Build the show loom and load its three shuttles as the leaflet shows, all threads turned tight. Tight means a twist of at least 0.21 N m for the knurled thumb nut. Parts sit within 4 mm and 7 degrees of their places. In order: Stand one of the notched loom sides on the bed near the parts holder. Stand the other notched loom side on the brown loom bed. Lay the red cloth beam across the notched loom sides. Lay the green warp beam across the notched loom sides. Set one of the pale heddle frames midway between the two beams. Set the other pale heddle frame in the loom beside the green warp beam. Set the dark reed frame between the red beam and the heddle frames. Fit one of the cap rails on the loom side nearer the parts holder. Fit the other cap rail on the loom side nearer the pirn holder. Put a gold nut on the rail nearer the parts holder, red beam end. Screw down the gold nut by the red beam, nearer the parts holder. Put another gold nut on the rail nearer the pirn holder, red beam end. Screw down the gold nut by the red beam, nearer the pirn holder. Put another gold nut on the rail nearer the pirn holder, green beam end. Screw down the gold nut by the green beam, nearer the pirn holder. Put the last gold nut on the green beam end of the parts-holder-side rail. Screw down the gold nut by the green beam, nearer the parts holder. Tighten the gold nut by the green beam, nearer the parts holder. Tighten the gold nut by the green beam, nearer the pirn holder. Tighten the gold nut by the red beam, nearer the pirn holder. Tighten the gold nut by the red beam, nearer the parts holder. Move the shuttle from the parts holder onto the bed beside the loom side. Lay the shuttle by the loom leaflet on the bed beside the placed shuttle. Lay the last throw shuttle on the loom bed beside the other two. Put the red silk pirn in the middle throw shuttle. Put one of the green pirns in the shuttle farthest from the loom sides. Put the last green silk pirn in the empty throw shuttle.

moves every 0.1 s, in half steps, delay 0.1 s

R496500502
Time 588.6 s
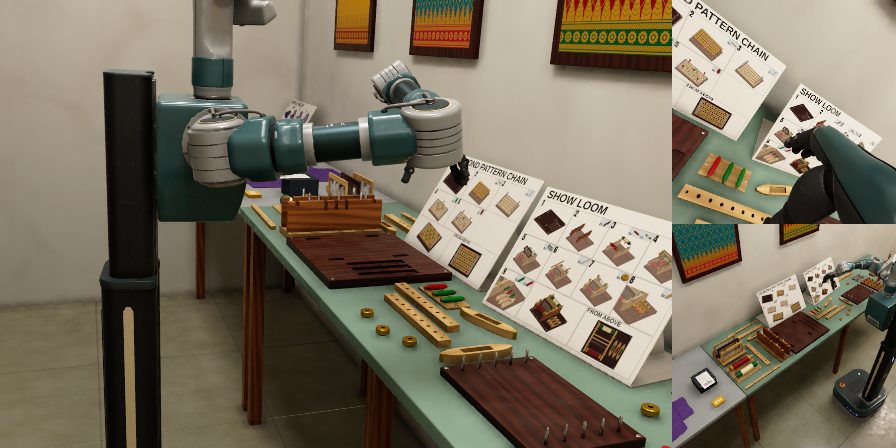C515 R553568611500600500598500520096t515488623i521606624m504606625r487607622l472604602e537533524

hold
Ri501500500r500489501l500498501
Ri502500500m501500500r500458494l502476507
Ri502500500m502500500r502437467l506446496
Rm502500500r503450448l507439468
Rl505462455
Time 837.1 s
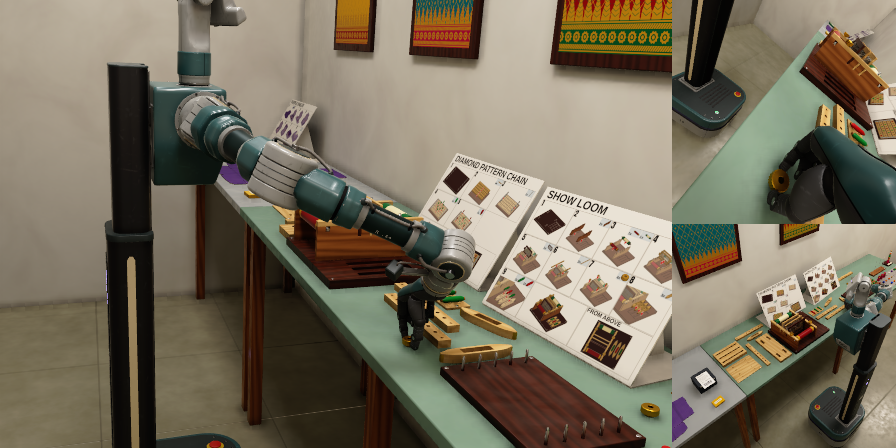C515 R540635556500600500466500594013t515527625i515567626m506543574r490540566l479539559e478556538

Rt500509497i501491497m500500497r500500497l500500498
Rt500511497i501490497
R496490502m500500497r500500497l501500497
R497474503m500500497r500500497
R498460520m500500497r500500497l501500498
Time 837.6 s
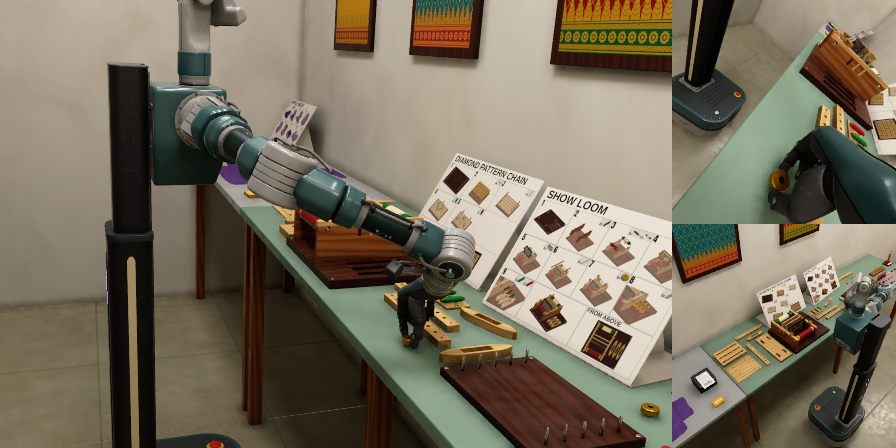C515 R540634556499600500466500594012t515528624i515566625m506543571r490540563l479539557e478556538

R500456555500498500500t501509498m500500497r500500497l500500498
R501460582500494500500
R502464600500494500500m500500497r500500497l500500498
R503466608500494500500
R502466610500494500500t500509498m500500497l500501498
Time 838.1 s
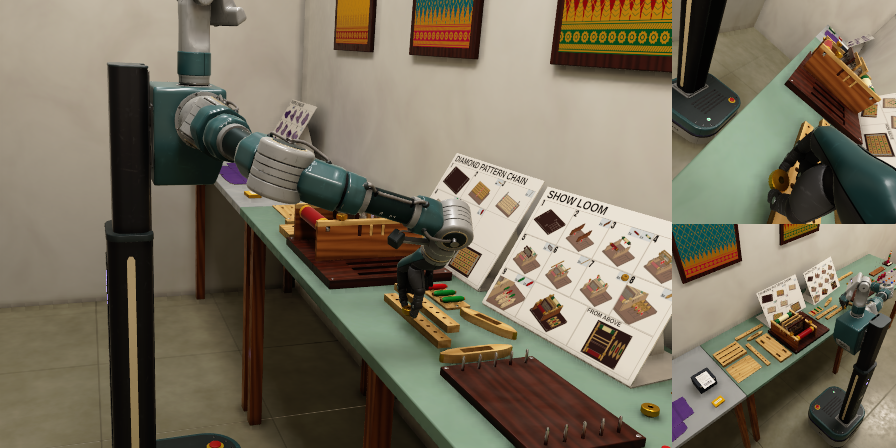C515 R541625573500600500463500593012t516528624i515566625m507543566r491540559l479539554e477553538

R502466610500494500500m500501498r499501498
R501466608500494500500
R501468608502494499500e537504525
R501468608502494499500m500501499r500502499l500501499
R501466608500494500500
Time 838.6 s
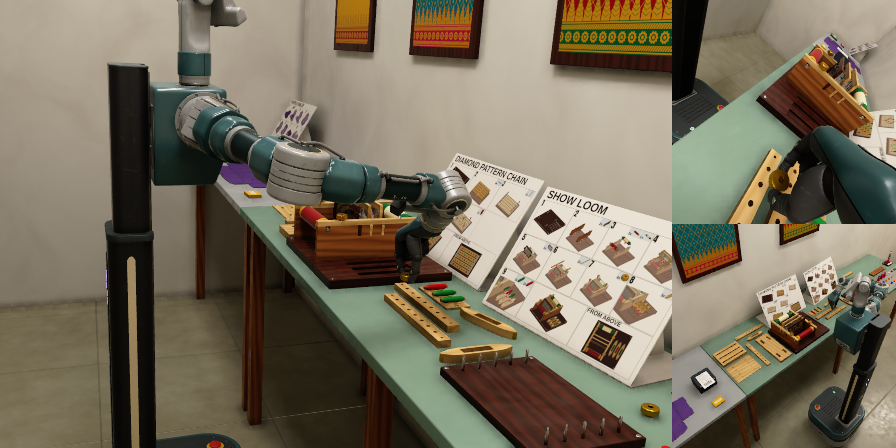C515 R542616601500600500458500591012t516528624i515566625m507544564r490541557l479540552e484555542

R502466610500494500500
R502466610502494499500
R501468608502494499500
R501466608500494500500
R501466608500494500500
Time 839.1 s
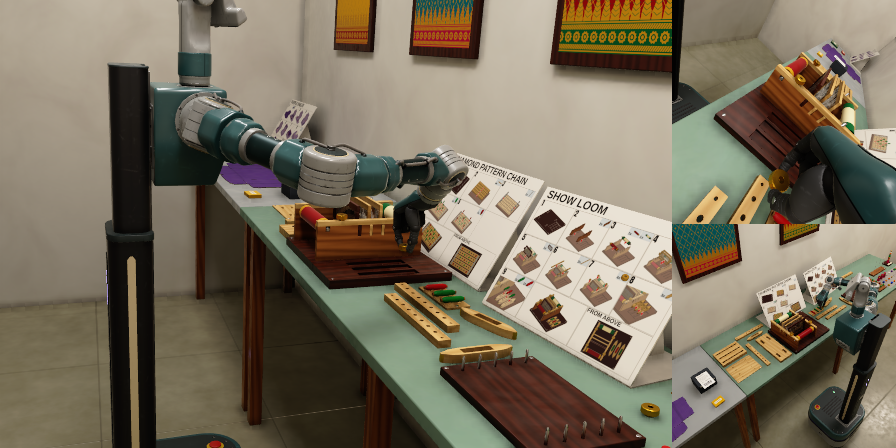C515 R543608629500600500453500588013t516528624i515566625m507545563r490542556l478541551e496558553

R501466608502494499500e551496567
R501468608502494499500
R501466608499494498500
R501468608499494498500
R501466608500494500500
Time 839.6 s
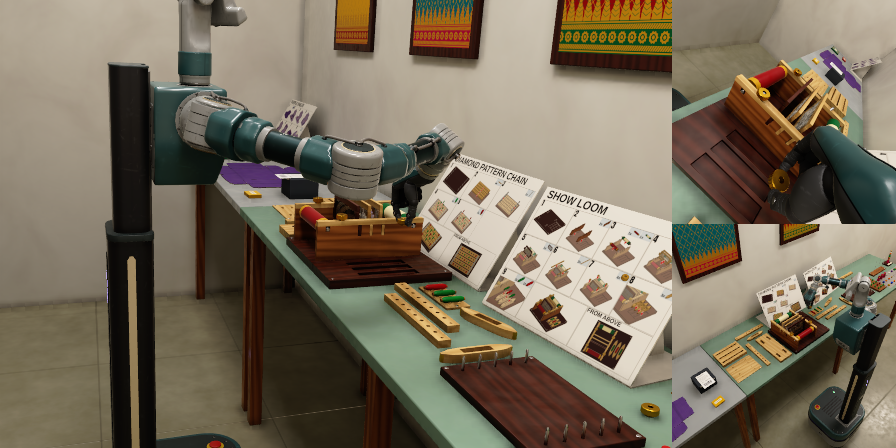C515 R544600656500600499448501586013t516528624i515566625m507545563r490542556l478541551e509558572

R503468608502494499500e535488590
R502474604502494499500e531484591
R499484594500494500500
R498500571500496500500
R499518538
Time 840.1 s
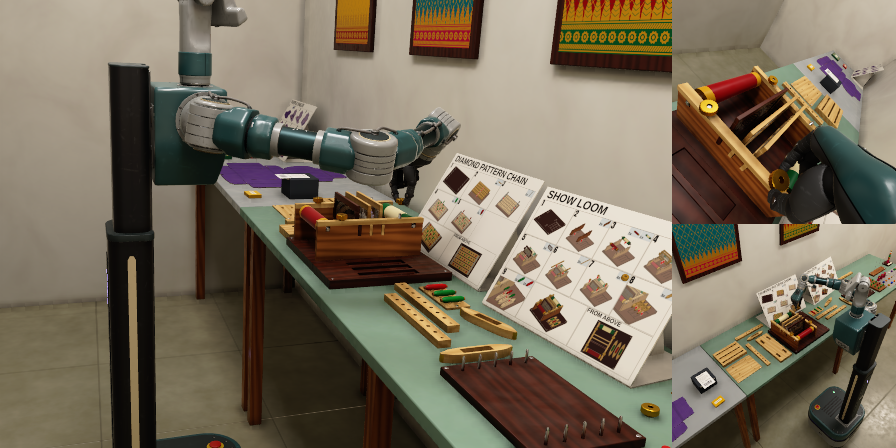C515 R545594682499600499444500583012t516528624i515566625m507545563r490542556l478541551e518555595

R498522512
R498514501
hold
hold
Rt499509498
R496500502
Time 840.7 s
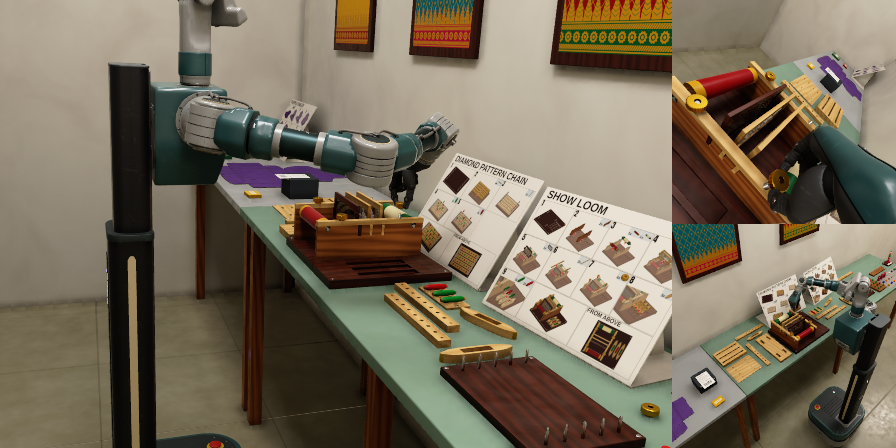C515 R545598685499600500444500583012t516528624i515566625m507545563r490542556l478541551e519557599

R496504502499498498500
R497510499
R498512501
R498512501
R496510502
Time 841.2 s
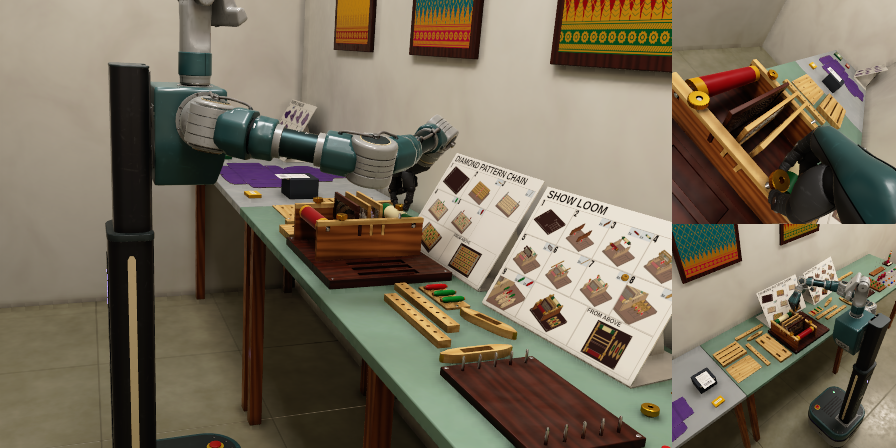C515 R545599685500600499443501582013t515528624i515566625m507545563r490542556l478541551e518558599

R496510502
R496510502
R496510502
R496510502
R498506501
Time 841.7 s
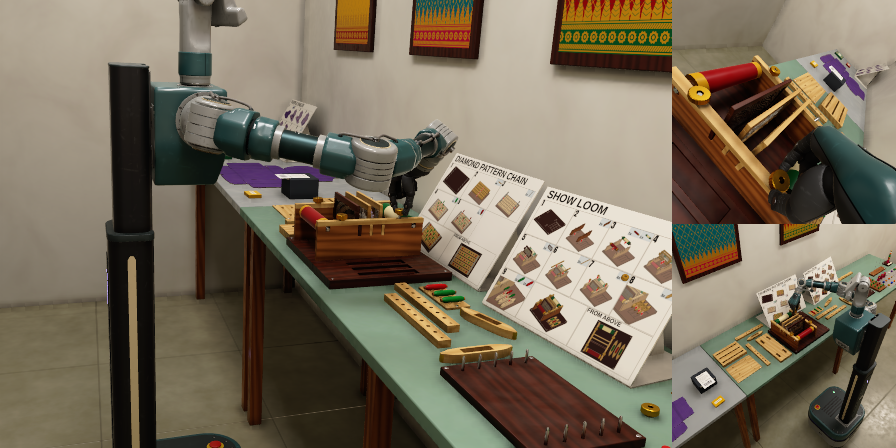C515 R545602685500600499443500582013t515528624i515566625m507545563r490542556l478541551e518559599

R498502501
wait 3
R498500501
hold
hold
Rt501505499i501495499m500500501r500500501l500500501
Rt500496500i500504500m500500502r500499502l500499502
Rt498495500i502505500m500500503r500499503
Rt492497500i507502500m500500503l501499502
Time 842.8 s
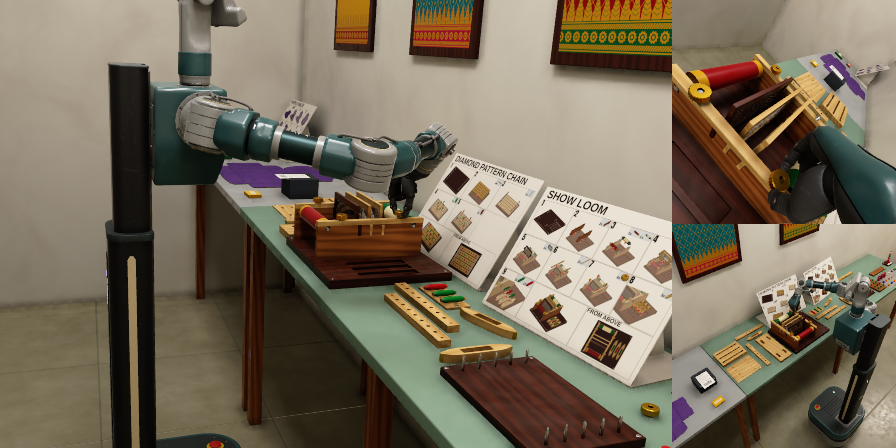C515 R545603685500600500443500582014t515527624i515567625m507545564r490542557l478541552e518560599

R496500502t486502500i512498500r500500502
Rt485507500i514493500m500500502l501500502
Rt490509500i510492500r500500501
Rt498509500i502491499r500500501l500500501
Rt506511499i495490498m500500501r500500501
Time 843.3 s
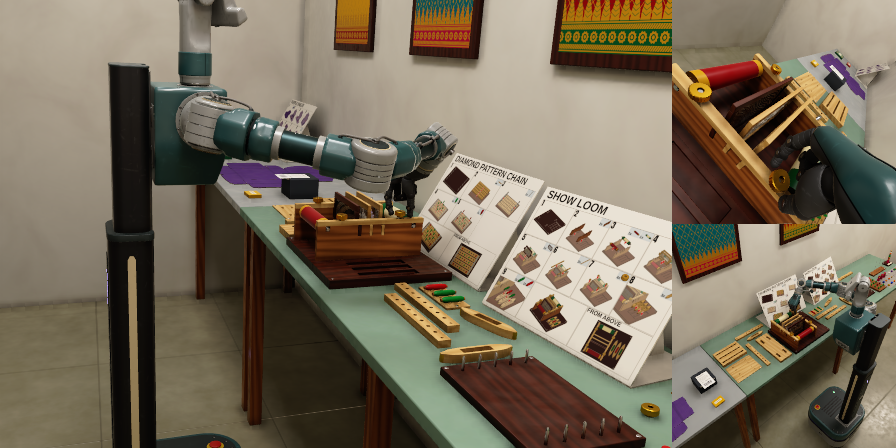C515 R545604685500600500443500582010t498530624i531564625m507545567r490541560l479540555e518560599

Rt509511499i493489497
Rt510506500i495493498r500500501l500500501
Rt510505500m500500501
Rt510505499i495493497
Rt510506498i494493497
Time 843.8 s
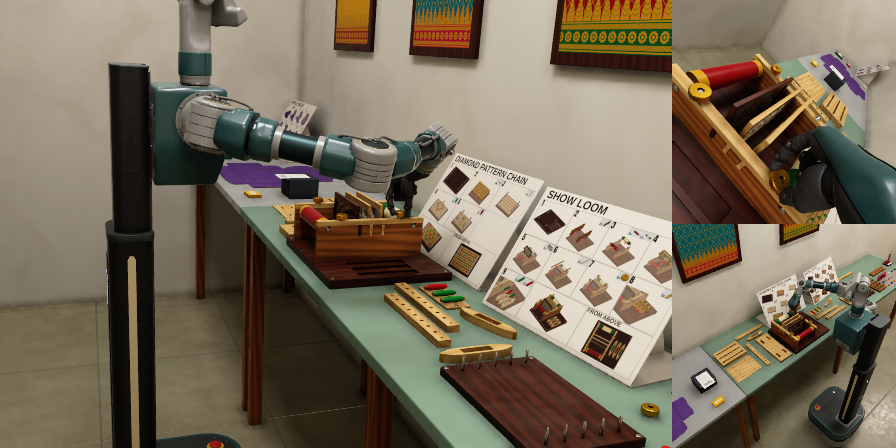C515 R545604685500600500443500582003t502534625i528560625m507545568r490541562l478540556e518560599

Rt511507498i493493497
Rt511508498i493493497
Rt511509497i494492497
Rt510510497i495491497
hold
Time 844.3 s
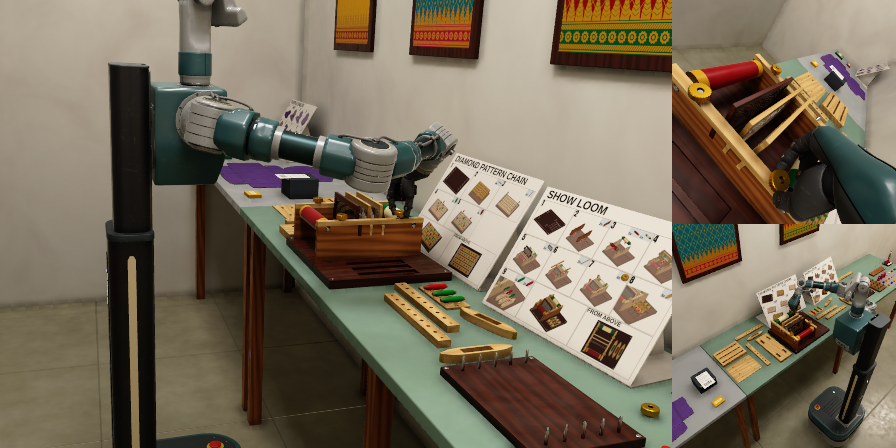C515 R545604685500600500443500582010t510530625i519564625m507545569r490541562l478540556e518560599

Rt503498500i498502500
Rt501495500i499505500
Ri500505500
Rt496497500i505503500
Rt489501500i510499500
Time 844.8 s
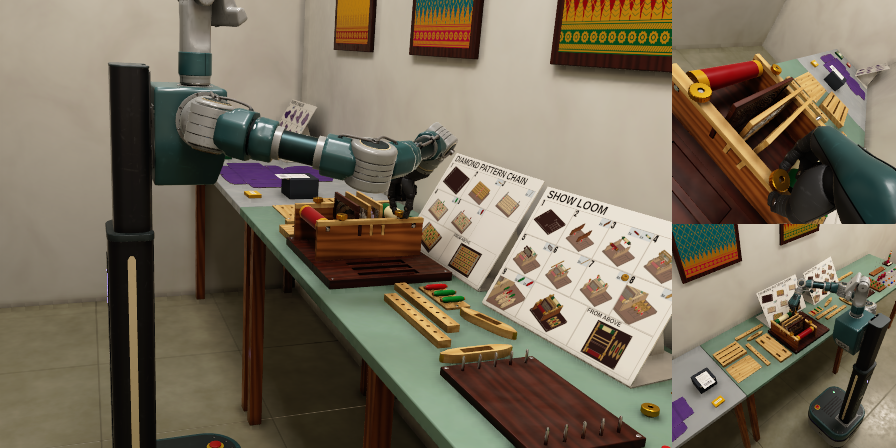C515 R545604685500600500443500582017t514525625i515569625m507545569r490541562l478540556e518560599

Rt485506500i514495500
Rt486508499i512493499r500500501
Rt495509499i506492499
Rt503510499i498490498
Rt509511499i494488498
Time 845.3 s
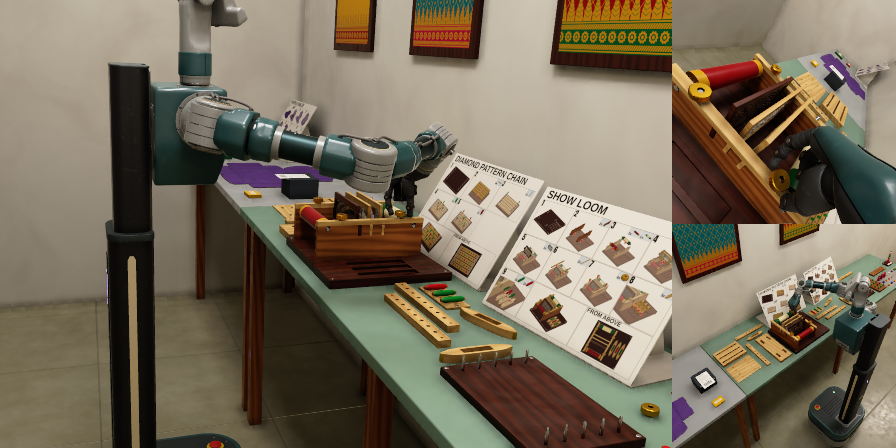C515 R545604685500600500443500582008t497531624i532563625m507545569r490541562l478540556e518560599

Rt510507500i494492498
Rt509505500m500500501
Rt509505499i495494497
Rt510506498i495494497
Rt511506498i494494497
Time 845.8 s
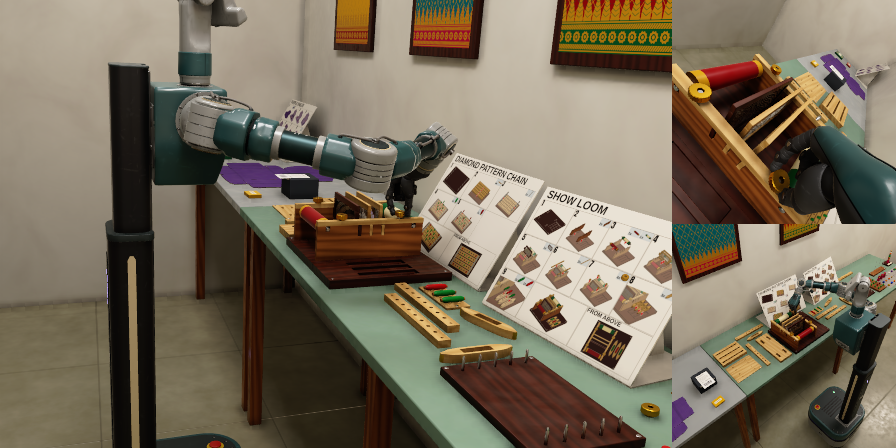C515 R545604685500600500443500582003t502534624i527560625m507545570r490541563l478540556e518560599

Rt511507498i493493497
Rt511508498i493492497
Rt511509497i494491497
Rt510511497
Rt504499500i497501500
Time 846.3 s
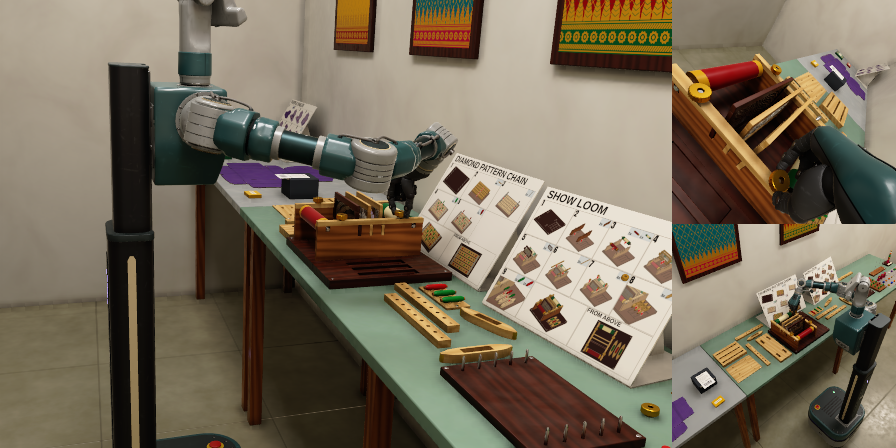C515 R545604685500600500443500582011t510529625i518564625m507545570r490541563l478540556e518560599

Rt502497500i498504500
Rt501496500i499505500
Rt498497500i502504500
Rt492499500i509501500
Rt486504500i513496500
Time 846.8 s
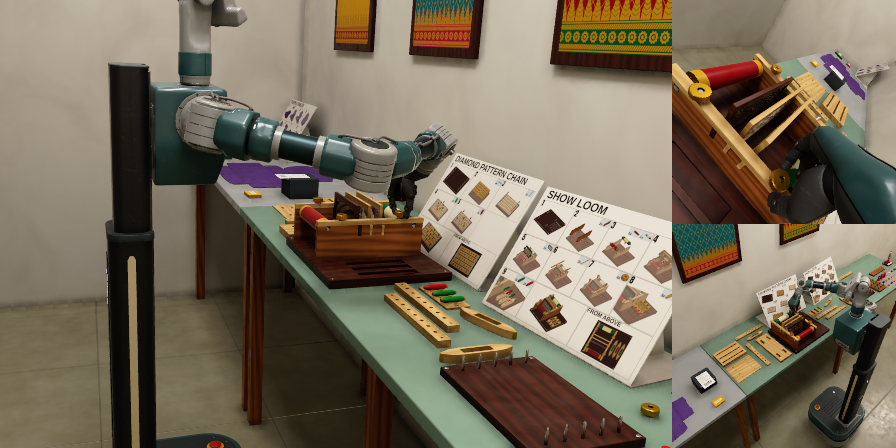C515 R545604685500600500443500582018t514525625i515570625m507545570r490541563l478540556e518560599

Rt485508500i514493500
Rt491509500i508492500
Rt501510499i501491499
Rt508511499i495489498
Rt509511499i493489497
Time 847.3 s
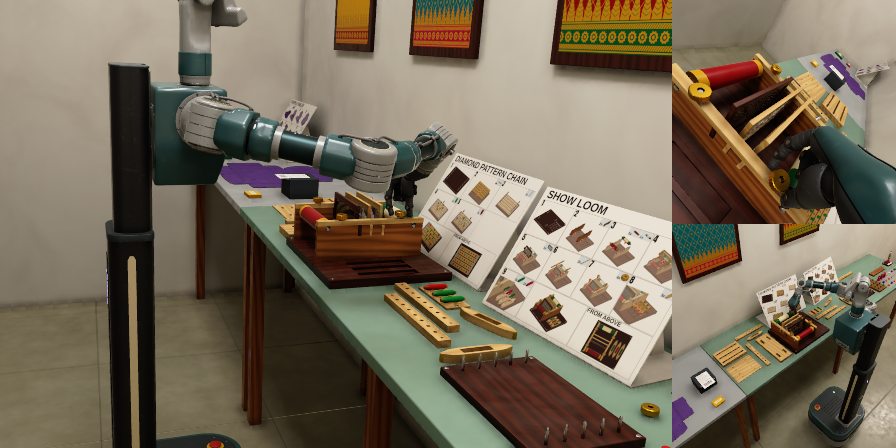C515 R545604685500600500443500582005t498533625i531561625m507545570r490541563l478540556e518560599

Rt509506500i494492498
Rt509505499i495493497
R498500501t510505499i495493497
Rt511506498i494493497
Rt512507498i494493497
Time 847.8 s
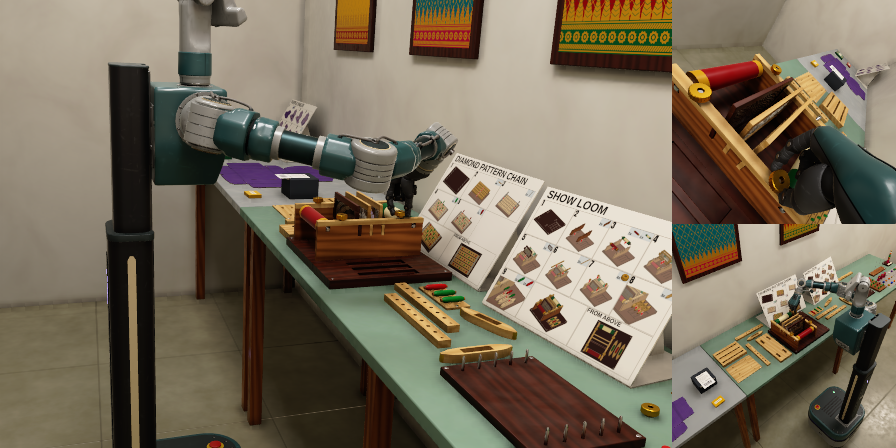C515 R545604685500600500443500582005t502533625i527561625m507545570r490541563l478540556e518560599

Rt512508497i494492496
Rt512509497i494491497
Rt511511497i495490497
Ri497490497
Rt503499500i498502500
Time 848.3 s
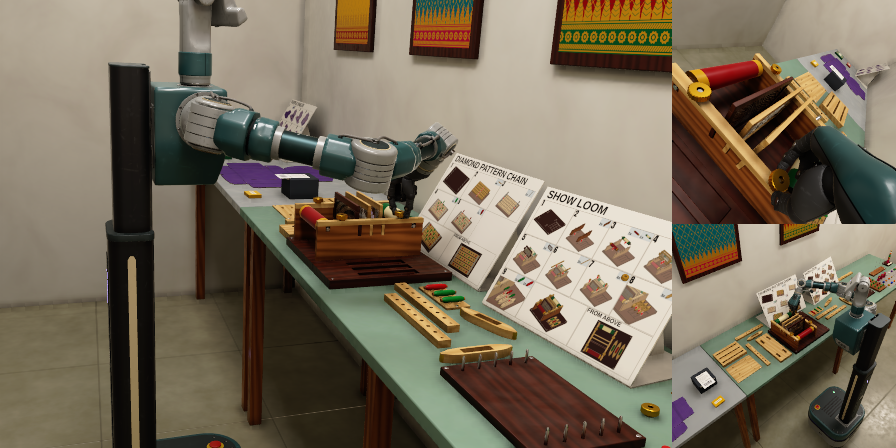C515 R545604685500600500443500582012t512528625i517565625m507545570r490541563l478540556e518560599

Rt502496500i500505500
Rt500495500
Rt495498500i506502500
Rt488502500i511498500
Rt485506500i515494500
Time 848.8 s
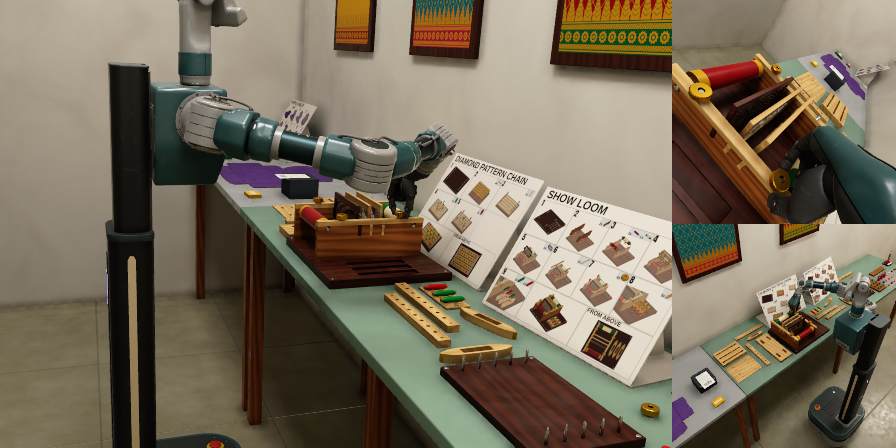C515 R545604685500600500443500582019t513524625i517570625m507545570r490541563l478540556e518560599

Rt488508499i511492499
Rt497509499i504491499
Rt505511499i497490498
Rt509512499i493489497
Rt509507500i494492498
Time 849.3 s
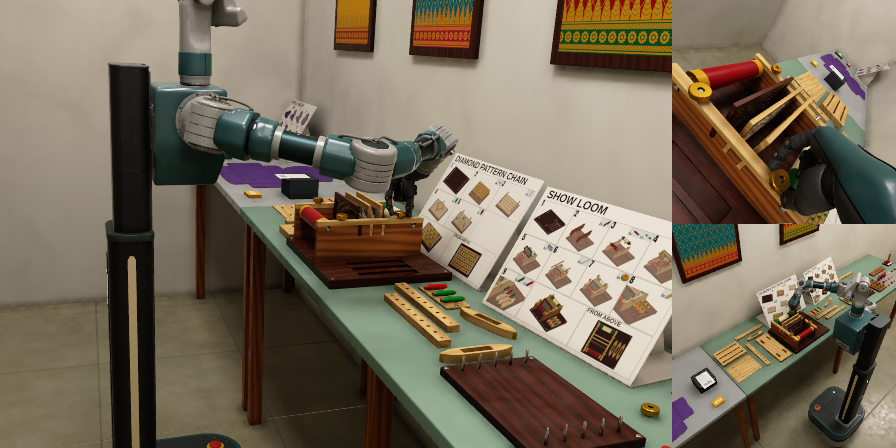C515 R545604685500600499443500582003t500534624i531560625m507545570r490541563l478540556e518560599

Rt509506500
Rt510506499i495493497
Rt510506499i494493497
Rt511506498i493493497
Rt511508498i493492497
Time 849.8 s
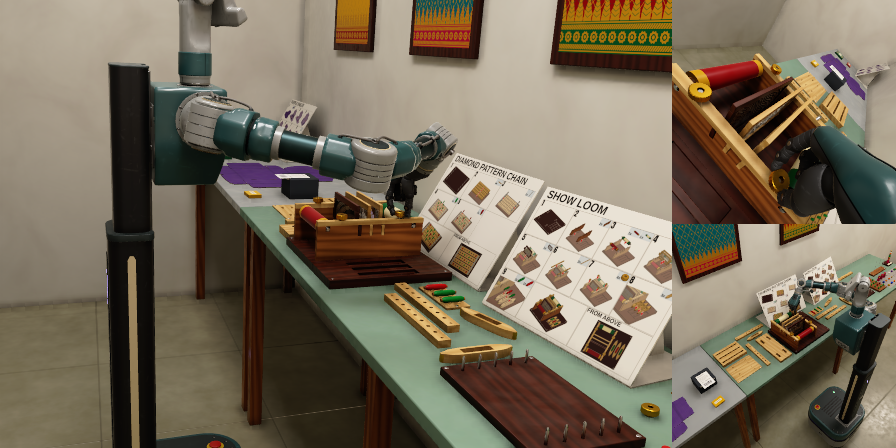C515 R545604685500600500443500582006t504532625i526562625m507545570r490541563l478540556e518560599

Rt511509497i494491497
Rt510510497i495491497
Ri496490497
Rt503499500i497501500
Rt501496500i499504500
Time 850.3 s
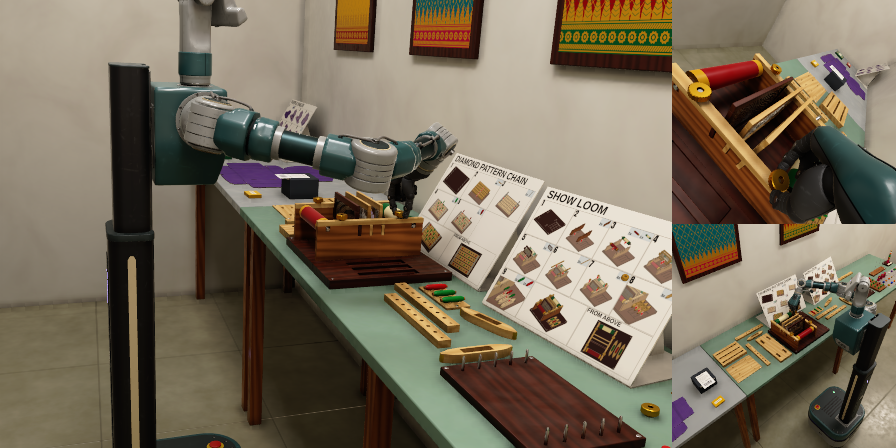C515 R545604685500600500443500582011t514529625i516565625m507545570r490541563l478540556e518560599

Rt500495500i500505500
Rt497497499i504503499
Rt490500500i509500500
Rt486505500i514496500
Rt486508500i513493500
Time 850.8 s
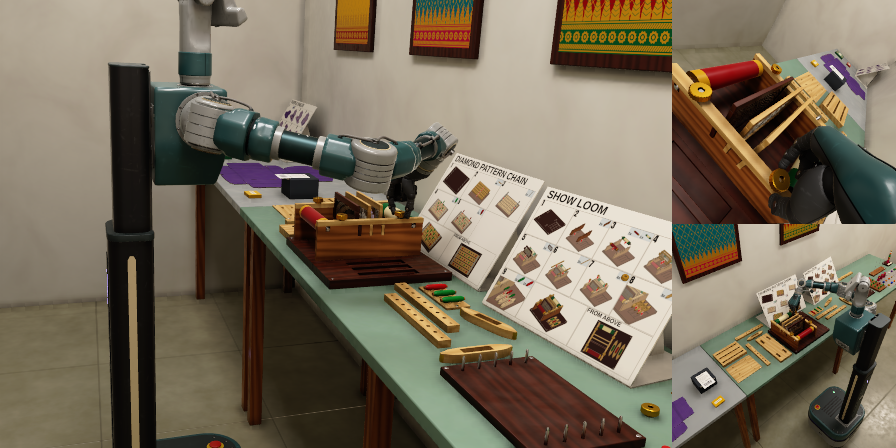C515 R545604685500600500443500582018t511524624i520569625m507545570r490541563l478540556e518560599

Rt493509499i507492499
Rt502510499i499491499
Rt508511499i494489498
Rt509510499i494489497
Rt509505500i495493498
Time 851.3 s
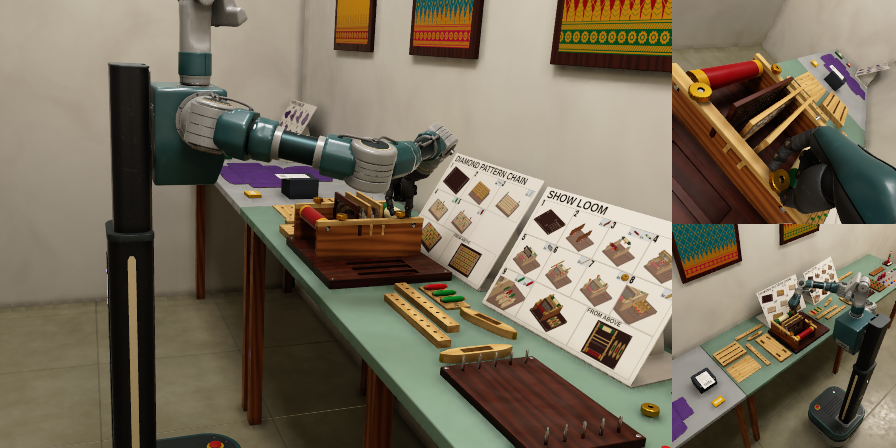C515 R545604685500600500443500582001t501536624i530559625m507545570r490541563l478540556e518560599

Ri495494498
Rt510505499i494494497
Rt511506498i494494497
Rt511506498i493493497
Rt511507497i493492497
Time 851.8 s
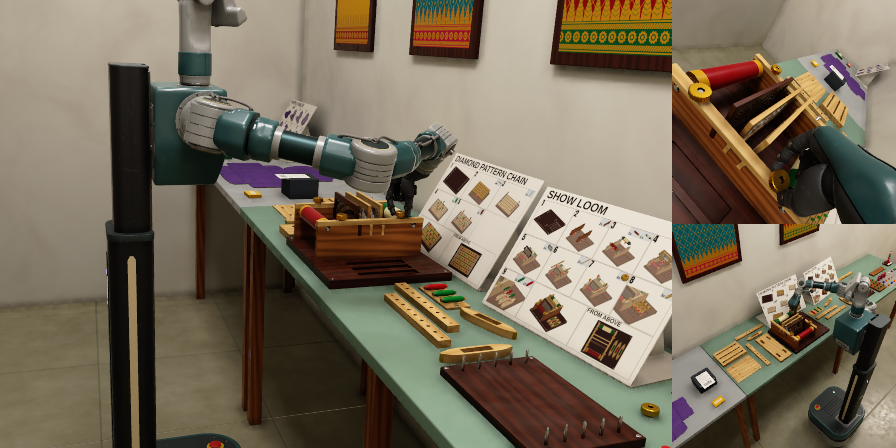C515 R545604685500600500443500582006t504533624i525562625m507545570r490541563l478540556e518560599

Rt511509497i494491497
Rt510510497i496491497
hold
Rt502498500i498503500
Rt500495500i499506500
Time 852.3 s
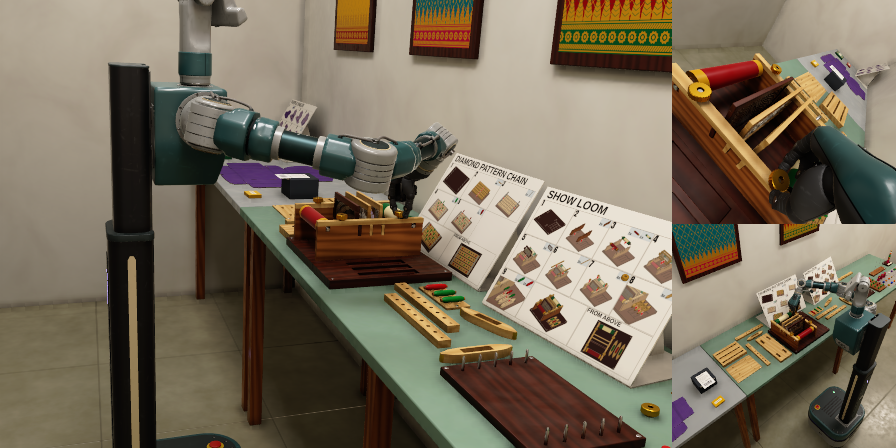C515 R545604685500600500443500582012t514528625i516565625m507545570r490541563l478540556e518560599

Rt498495500i501505500
Rt493498500i507502500
Rt487503500i513497500
Rt485507500i514493500
Rt490508500i510492500
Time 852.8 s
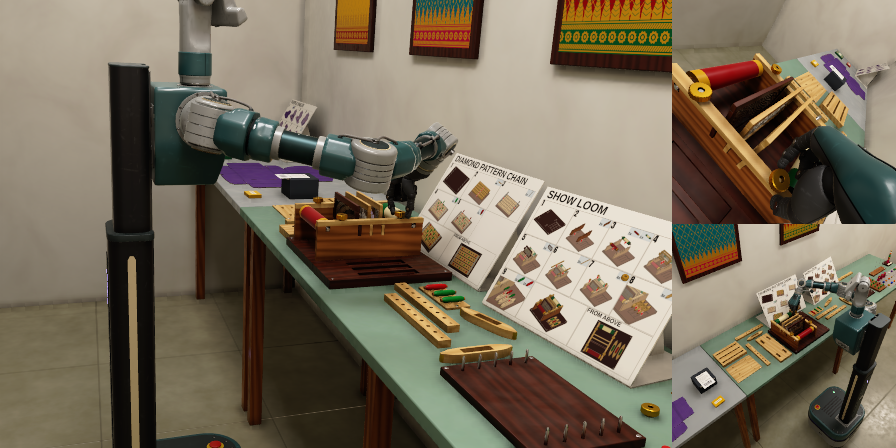C515 R545604685500600500443500582018t507525625i522569625m507545570r490541563l478540556e518560599

Rt498509499i502491499
Rt506511499i496490498
Rt509512499i493489497
Rt510506500i495492498
Ri495493498
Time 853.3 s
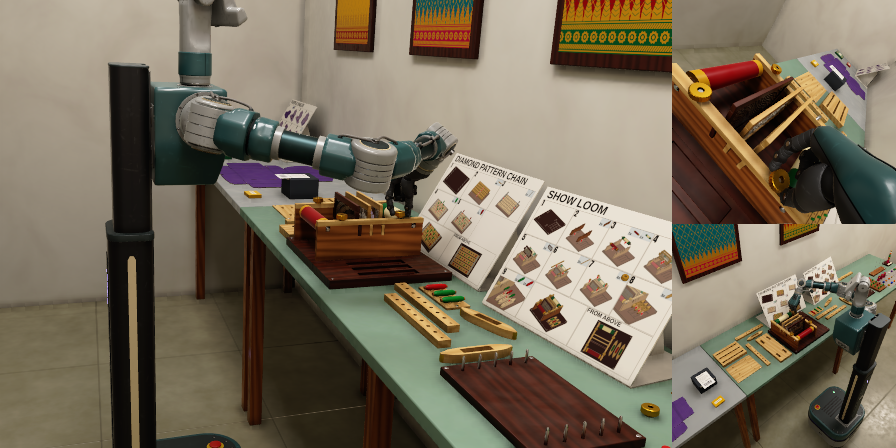C515 R545604685500600499443500582002t500535624i529559625m507545570r490541563l478540556e518560599

Rt510505499i495493497
Rt511505498i494493496
Rt511506498i493493497
Rt512507498i493493497
Rt512509497i494492497
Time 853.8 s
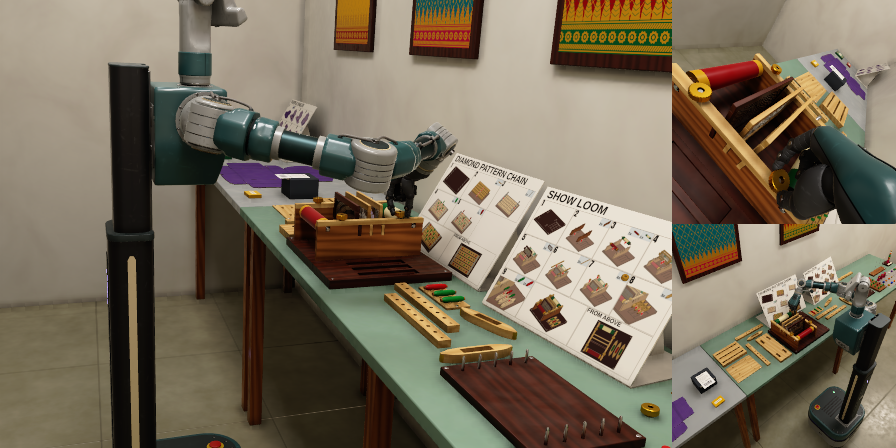C515 R545604685500600499443500582008t505531624i524562625m507545570r490541563l478540556e518560599

Rt511510497i495491497
hold
Rt503499500i497501500
Rt502496500i499504500
Rt501496500i500505500
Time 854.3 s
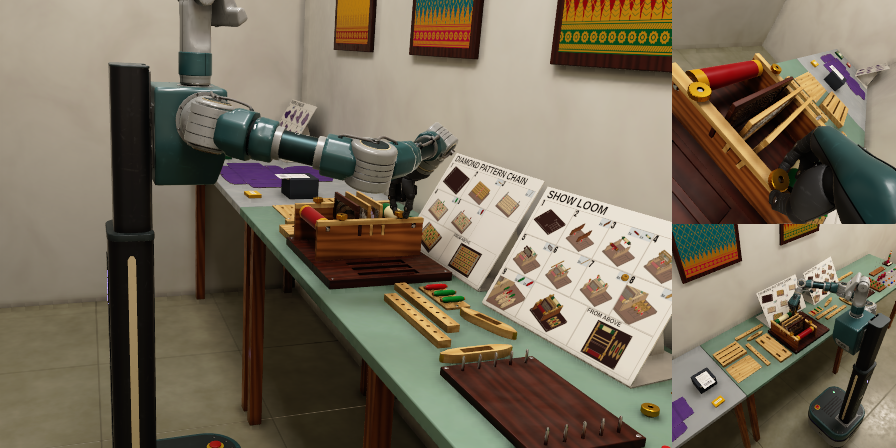C515 R545604685500600500443500582013t514528625i515566625m507545570r490541563l478540556e518560599

Rt496498500i505503500
Rt489501500i511499500
Rt485506500i514494500
Rt487508500i512492500
R496500502t495509499i505492499
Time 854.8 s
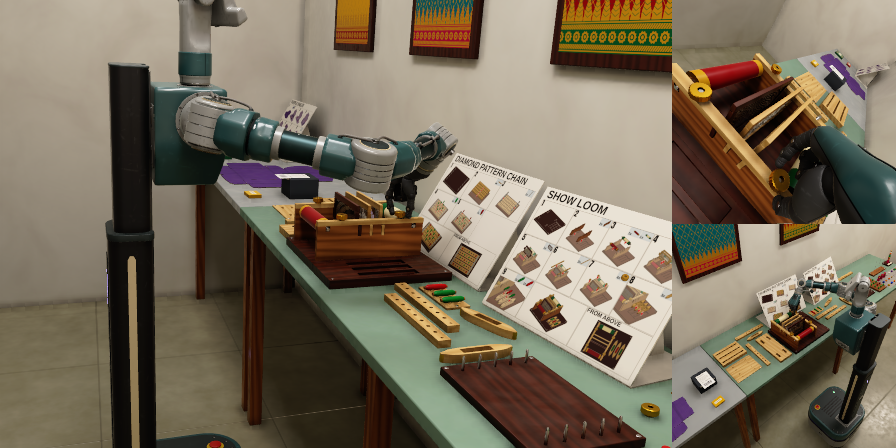C515 R545604685500600500443500582016t504526625i526568626m507545570r490541563l478540556e518560599

Rt503510499i498490498
Rt509511499i494489497
Rt510507500i494491498
Ri495492498
Rt510506499i494493497
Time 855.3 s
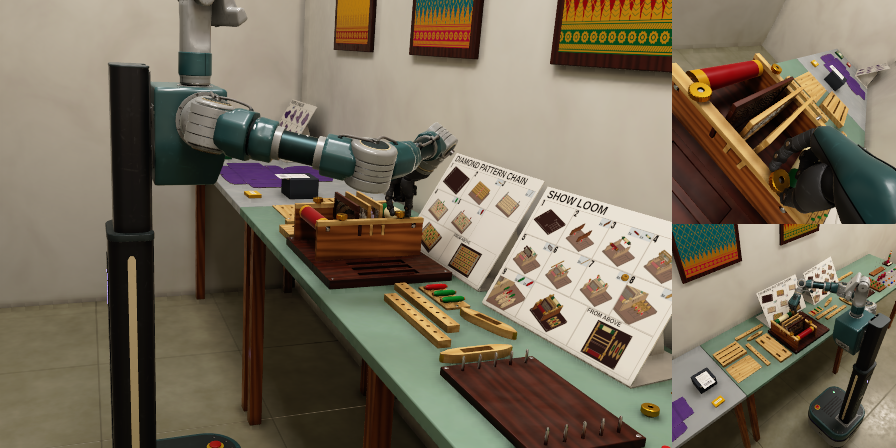C515 R545604685500600500443500582003t500535624i529559625m507545570r490541563l478540556e518560599

Rt511506499i494493497
Rt512507498i493493497
Rt512508498i493492497
Rt512509497i494492497
Rt511510497i495491497
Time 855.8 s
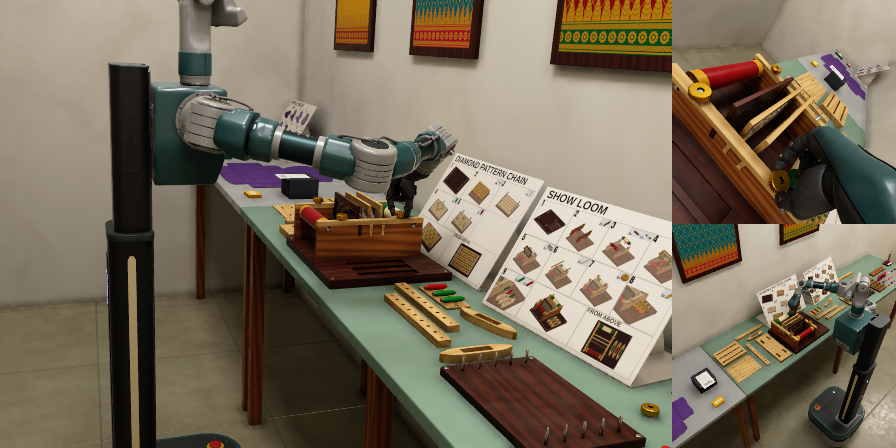C515 R545604685500600500443500582009t507530625i522563626m507545570r490541563l478540556e518560599

Ri496490497
Rt503499499i496501499
Rt501497500i498503500
Rt501495500i500505500
Rt498497500i503504500
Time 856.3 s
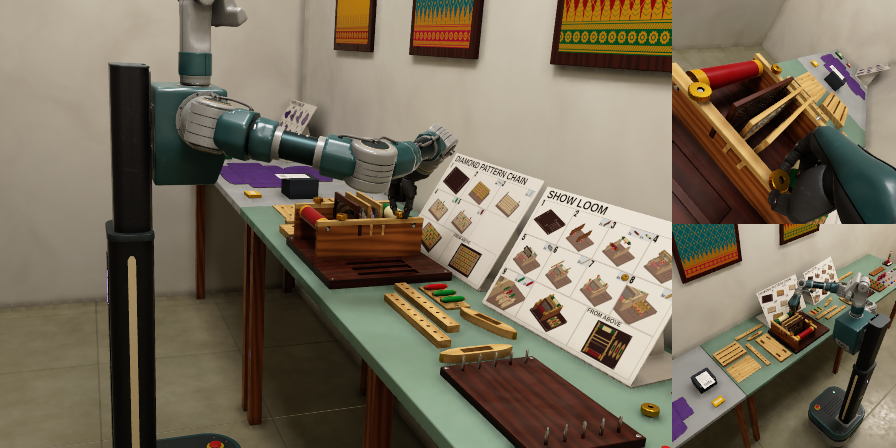C515 R545604685500600500443500582014t514527624i515567625m507545570r490541563l478540556e518560599

Rt492499500i509501500
Rt486504500i513496500
Rt485508500i513493500
Rt491509499i508492499
Rt500510499i501491499
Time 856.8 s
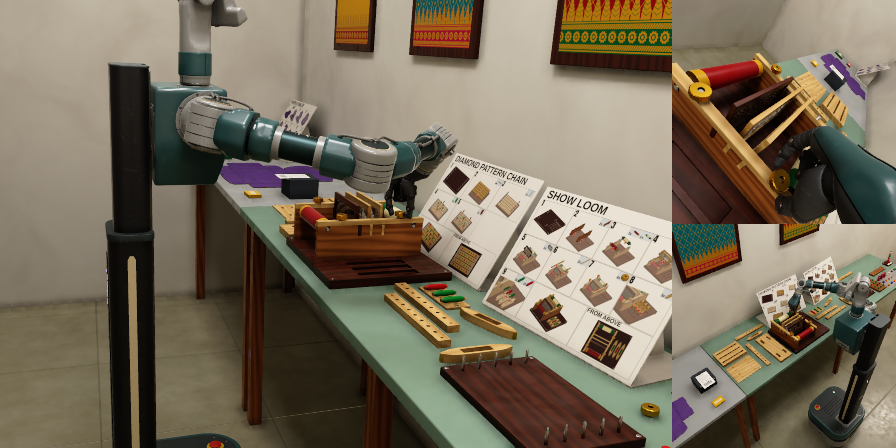C515 R545604685500600499443500582014t501527625i528566625m507545570r490541563l478540556e518560599

Rt507511499i495489498
Rt509511499i493489497
Rt510506500i495493498
Rt510505500
Rt511505499i495494497
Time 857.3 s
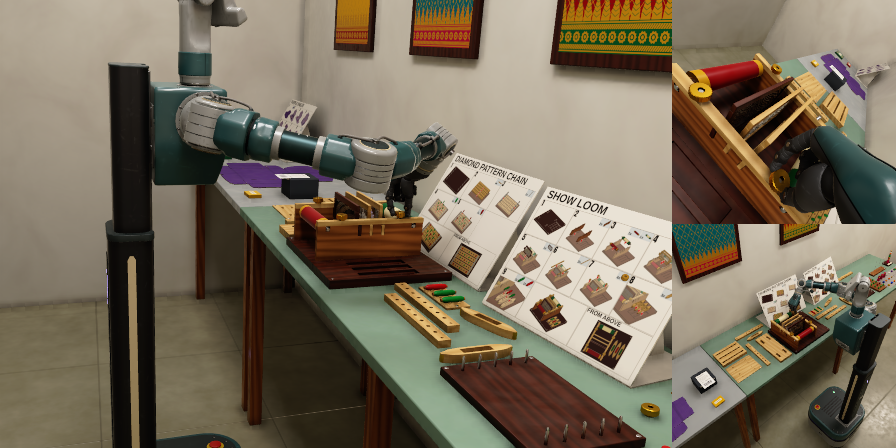C515 R545604685500600499443500582002t501536624i528559625m507545570r490541563l478540556e518560599

Rt511506498i494494497
Rt511506498i493494497
Rt511508497i493493497
Rt511509497i494492497
Rt510510497i495491497
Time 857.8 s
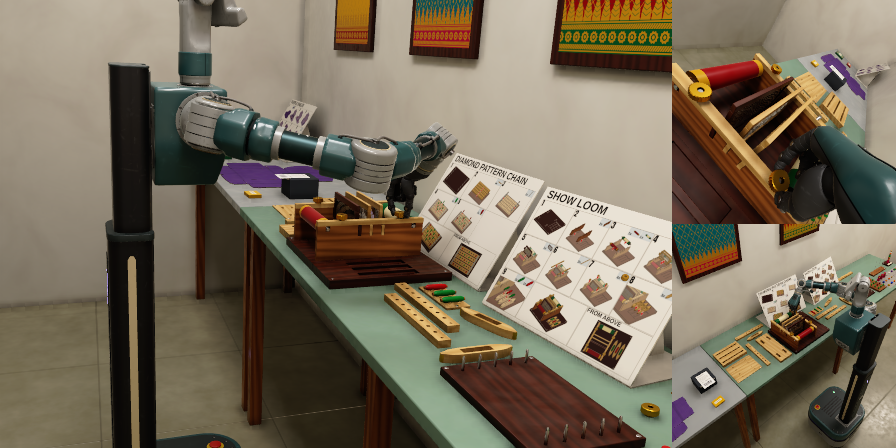C515 R545604685500600500443500582009t508530625i521563625m507545570r490541563l478540556e518560599

hold
Rt503498500i498503500
Rt501495500i499506500
Rt500495500i501505500
Rt494498500i506503500
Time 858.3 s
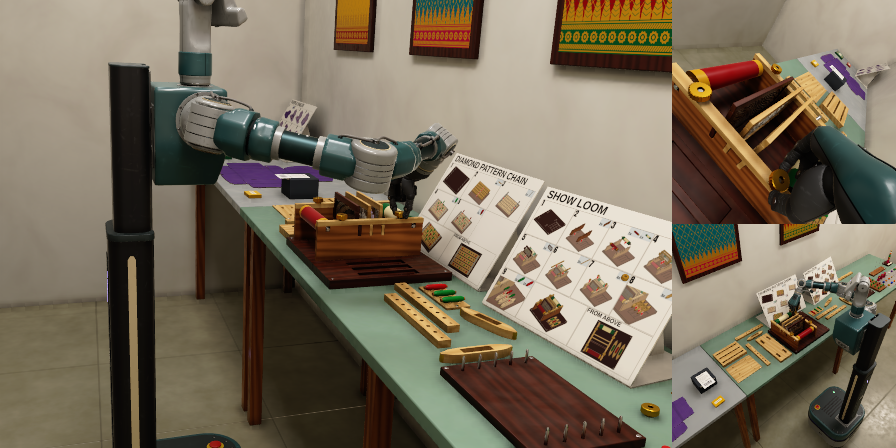C515 R545604685500600500443500582015t514527625i515567625m507545570r490541563l478540556e518560599

Rt488502500i512498500
Rt485507500i515494500
Rt489508500i511492500
Rt496509499i503492499
Rt504511499i496490498
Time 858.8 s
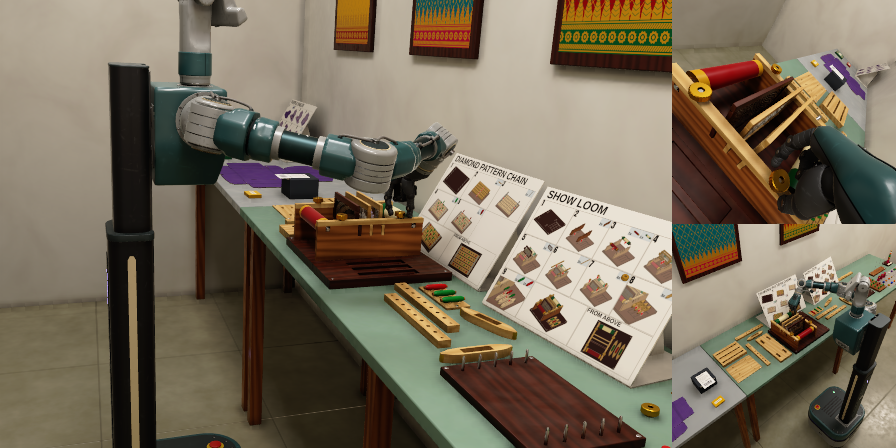C515 R545604685500600500443500582011t499529625i531565625m507545570r490541563l478540556e518560599

Rt509512499i493488497
Rt510506500i495492498
hold
R498500501t510505499i495494497
Rt510506498i494494497
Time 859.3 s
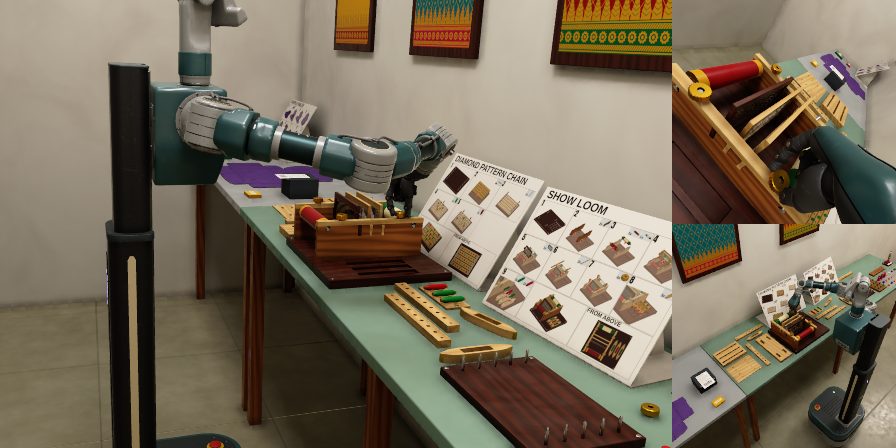C515 R545604685500600500443500582003t501535625i528559625m507545570r490541563l478540556e518560599

Rt511506498i493494497
Rt512507498i494493497
Rt512508497i494492497
Rt511510497i495491497
Rt509511497i496490497
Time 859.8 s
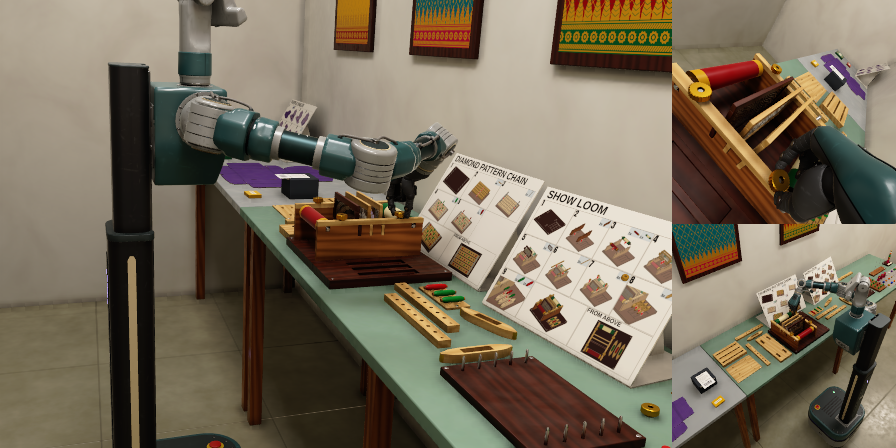C515 R545604685500600500443500582010t509530624i520564625m507545570r490541563l478540556e518560599

Rt504499500i497501500
Rt502497500i498504500
Rt502496500i500505500
Rt497497500i503503500
Rt490500500i509500500
